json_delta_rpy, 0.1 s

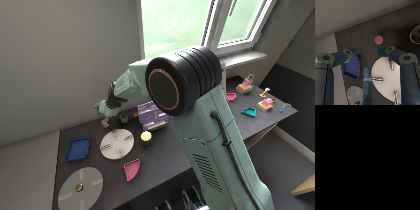R 578 258 138, 40 41 -82, -57 -58 -58, 46, tips 0 -31 147, 27 16 147, -26 15 147. Base. Camera 54 176 669, 64 -29 -71, -41 -91 0

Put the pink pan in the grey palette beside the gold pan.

{"arm": {"position": {"x": 9.4, "y": 5.6, "z": -19.8}}}
